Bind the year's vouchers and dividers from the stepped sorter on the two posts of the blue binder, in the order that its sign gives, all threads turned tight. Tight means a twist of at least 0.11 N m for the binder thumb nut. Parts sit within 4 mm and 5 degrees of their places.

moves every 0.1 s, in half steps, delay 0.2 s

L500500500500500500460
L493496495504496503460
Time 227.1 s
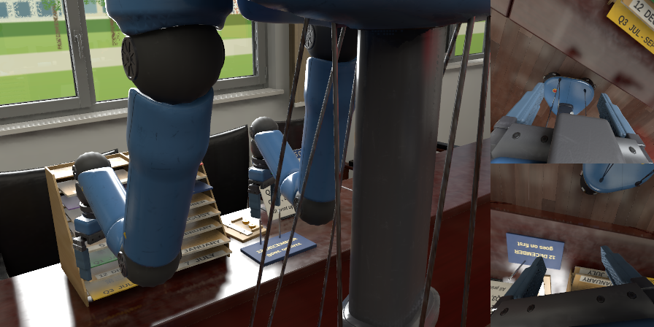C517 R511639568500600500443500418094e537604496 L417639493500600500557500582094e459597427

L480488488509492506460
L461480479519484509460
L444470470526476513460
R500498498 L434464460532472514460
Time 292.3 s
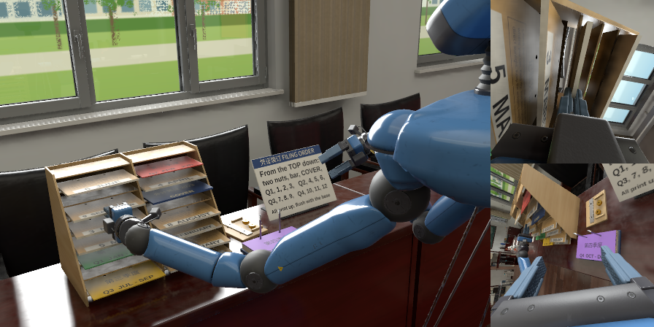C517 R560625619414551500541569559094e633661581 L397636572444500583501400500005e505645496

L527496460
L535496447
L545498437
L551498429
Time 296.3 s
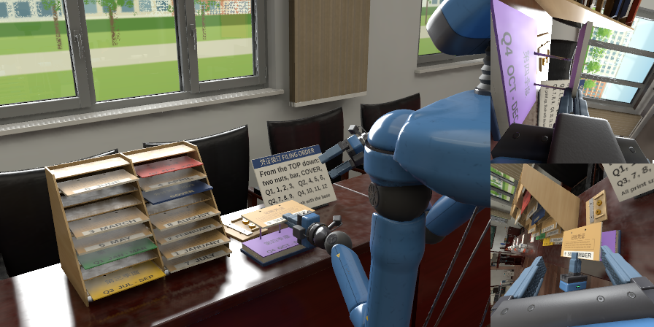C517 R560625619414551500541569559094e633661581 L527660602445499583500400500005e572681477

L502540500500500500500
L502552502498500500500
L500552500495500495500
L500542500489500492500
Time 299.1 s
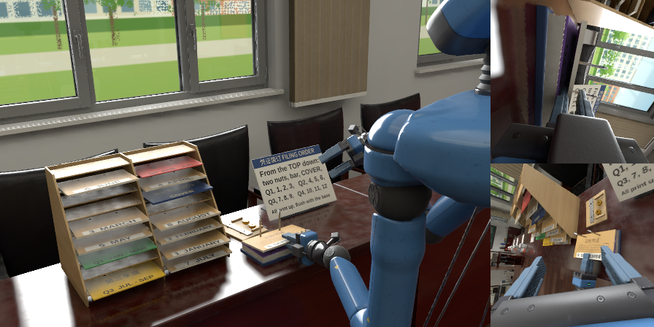C517 R560625619414551500541569559094e633661581 L528678602445512583493401510018e572681475

L519490461502500500503
L495480461
L462468463
L432462470502500502500
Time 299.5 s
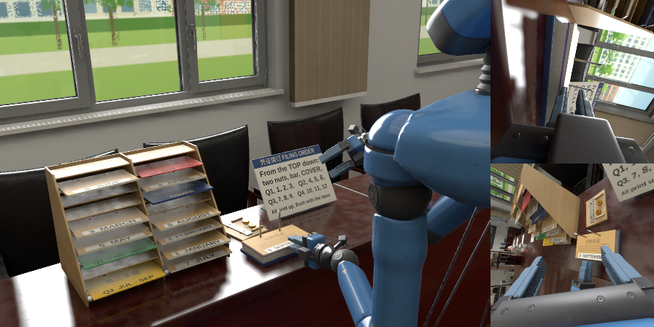C517 R560625619414551500541569559094e633661581 L530676593445512583493401510017e574681467

L413460477
L406458482504498503500
L403462486504498503500
L402464489504498503500
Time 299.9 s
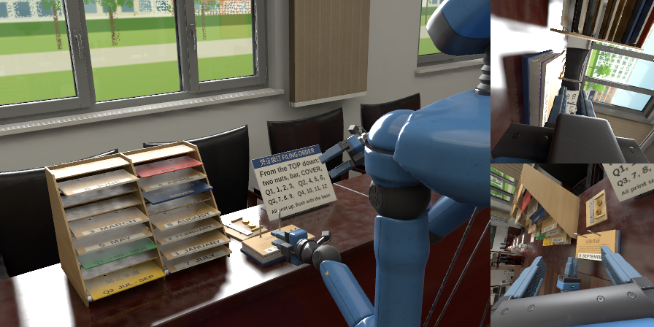C517 R560625619414551500541569559094e633661581 L512667588445510583494400508020e574681468

L402466491504496503500
L402468491504498503500
L402468491506500503500
L402468491506500503500
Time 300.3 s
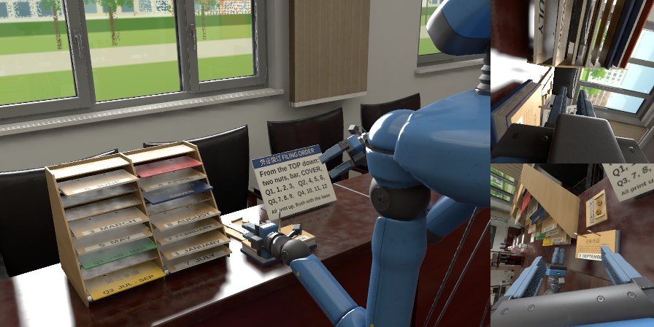C517 R560625619414551500541569559094e633661581 L487658586444505582497400504020e569681477

L404468494504500503500
L410468495504500503500
L418472494504500503500
L438480494
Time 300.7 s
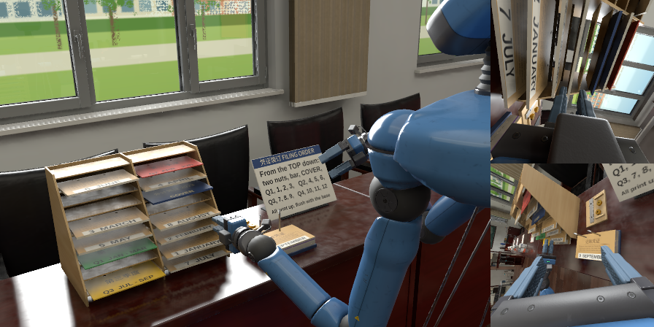C517 R560625619414551500541569559094e633661581 L466651585444501583499400501020e557678486

L458486495502500502500
L480494499
hold
hold
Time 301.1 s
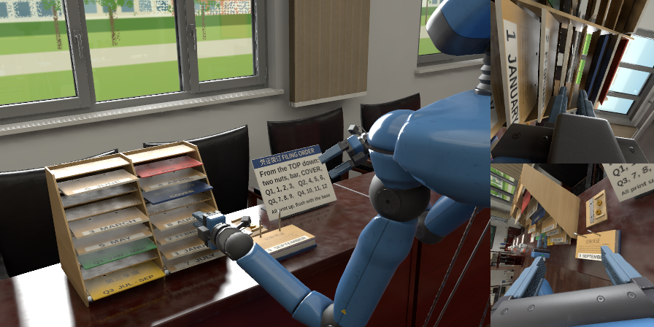C517 R560625619414551500541569559094e633661581 L458649584444500583500400500020e550676489

hold
L497510508
L491520517
L486522522
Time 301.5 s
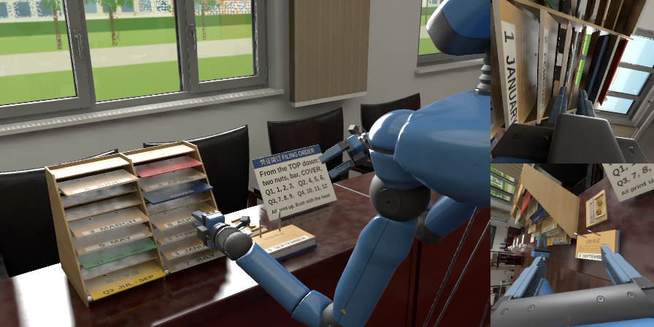C517 R560625619414551500541569559094e633661581 L458650585444500583500400500020e550676489

L483518526
L481510527
L481504525
L484500524
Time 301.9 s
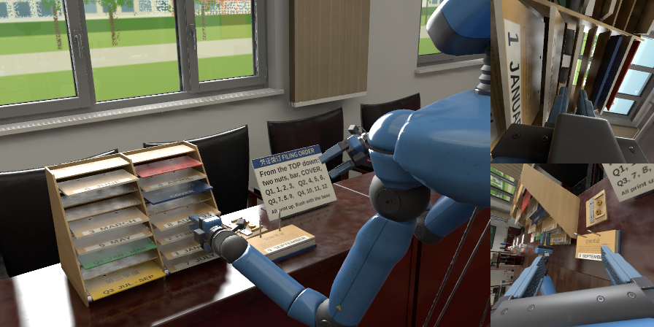C517 R560625619414551500541569559094e633661581 L454654591444500583500400500020e547674493

L486500520
L492498511
hold
hold
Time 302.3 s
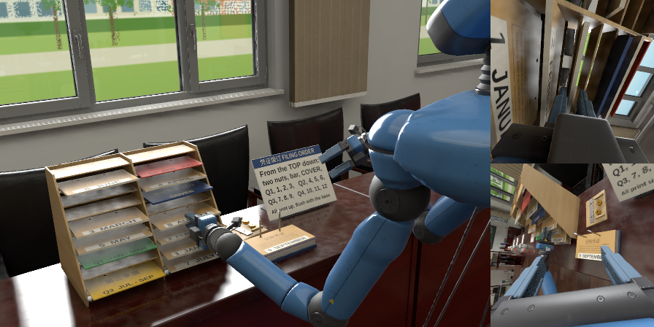C517 R560625619414551500541569559094e633661581 L451654595444500583500400500020e544673496

L500498498500500500480
hold
L500500500
hold
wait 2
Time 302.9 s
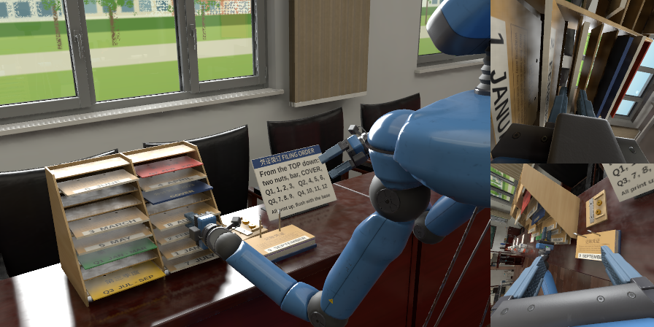C517 R560625619414551500541569559094e633661581 L451654595444500583500400500006e544673496

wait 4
L500496500
hold
hold
hold
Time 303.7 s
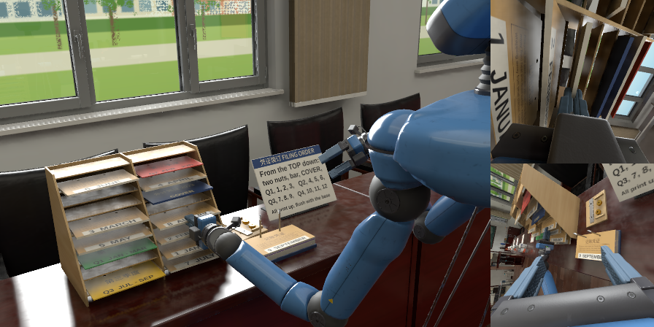C517 R560625619414551500541569559094e633661581 L451654595444500583500400500005e544672496

L510496488
L519496473
L530496456500500500500
L540496444
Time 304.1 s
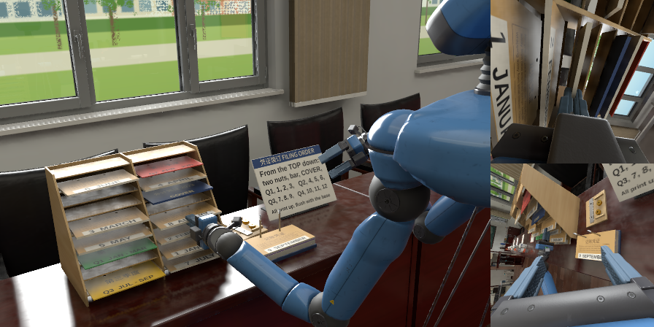C517 R560625619414551500541569559094e633661581 L453654592444500583500400500005e546674494

L546498433
L551498428
L548498433
L543498449
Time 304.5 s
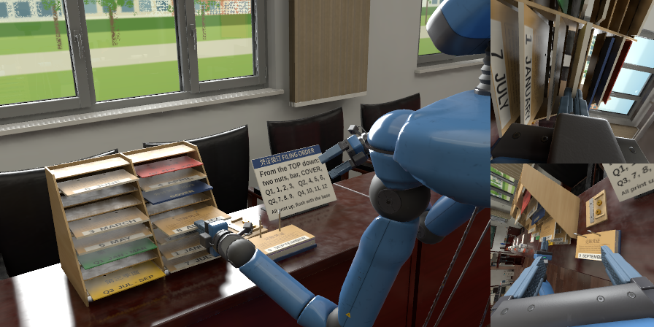C517 R560625619414551500541569559094e633661581 L463653577444501583500400500005e557679483

L552496478500498500500
L567494509
L584492533
L594492544498500500500
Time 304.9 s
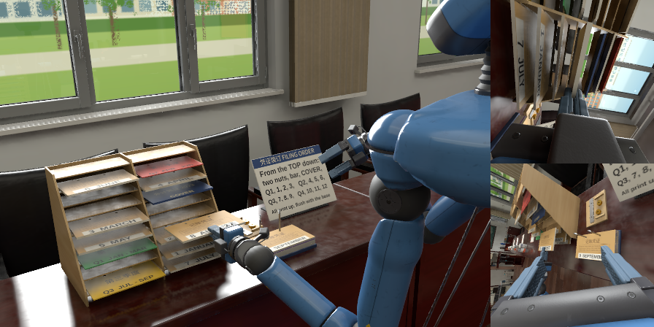C517 R560625619414551500541569559094e633661581 L475653572443501582499400501005e567681476

L597494551498502500500
L596494555
L596496557502504500500
L594498557
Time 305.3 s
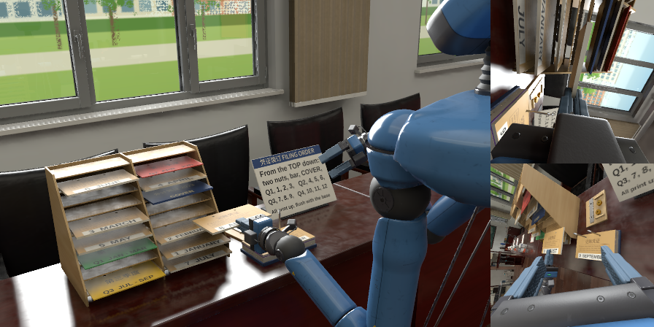C517 R560625619414551500541569559094e633661581 L497652583443502582499400502005e571681473

L592502558
L588504558
L580512552
L568518544502500502500
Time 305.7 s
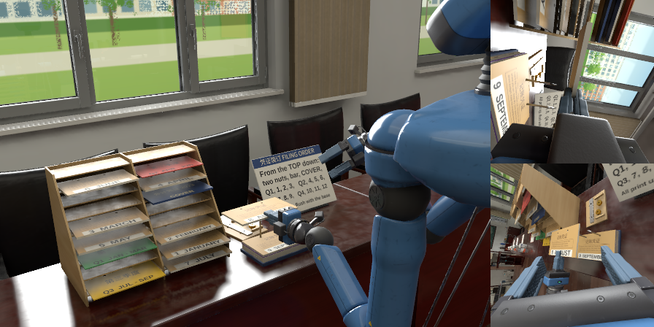C517 R560625619414551500541569559094e633661581 L517652596444502583499400501005e572681476

L540522527
L516524511
L504516503
hold
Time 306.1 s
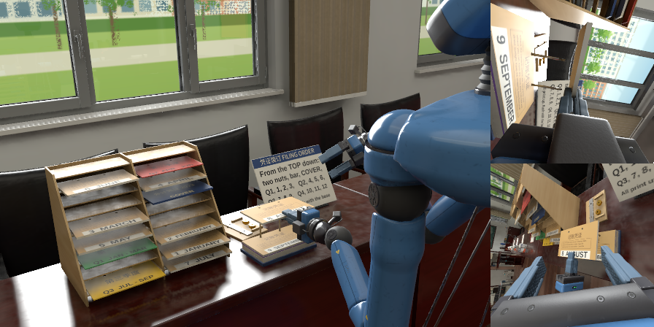C517 R560625619414551500541569559094e633661581 L527657602444501583500400501005e572681478

L498500498502500500500
hold
hold
hold
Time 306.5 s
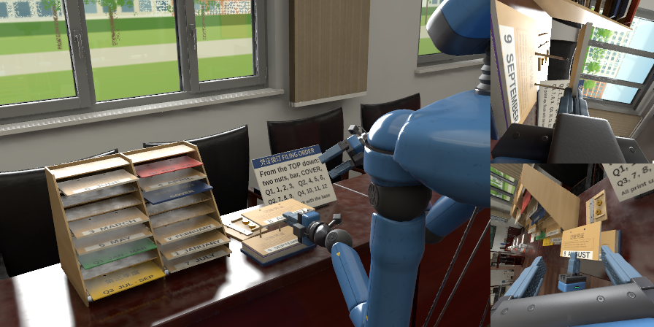C517 R560625619414551500541569559094e633661581 L527658602444500583500400500005e572681478

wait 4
L498508500
L498518498
L500522498
L500524500
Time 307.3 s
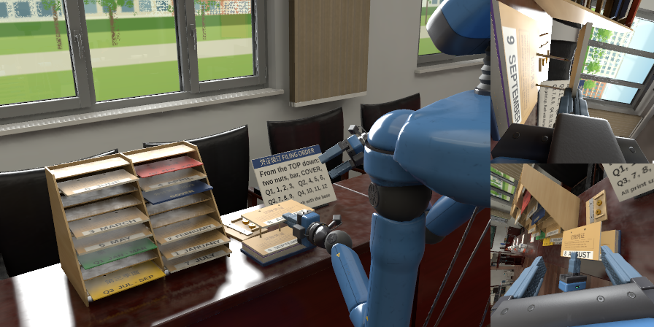C517 R560625619414551500541569559094e633661581 L527661602444500583500400500005e572681477

L500536500
L500548500498502500500
L500548500492502497500
L500542500489500492500
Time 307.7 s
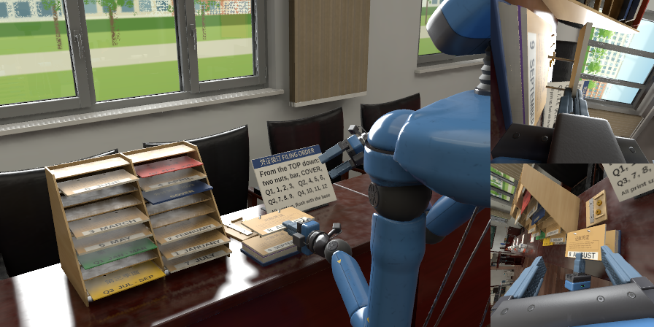C517 R560625619414551500541569559094e633661581 L527670602445502583499400501005e572681475

L500532500487498492500
L500520500489500492500
L500508500
L500500500498500500500
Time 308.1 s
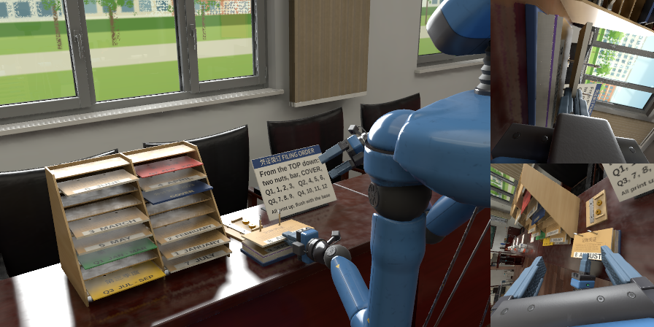C517 R560625619414551500541569559094e633661581 L527676602445511583494401509005e572681475

hold
hold
L500498500502500500512
hold
L500500500500500500500
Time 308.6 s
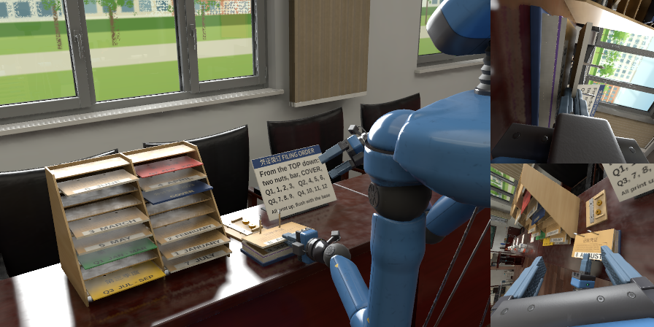C517 R560625619414551500541569559094e633661581 L527676602445512583493401511005e572681476

hold
hold
hold
hold
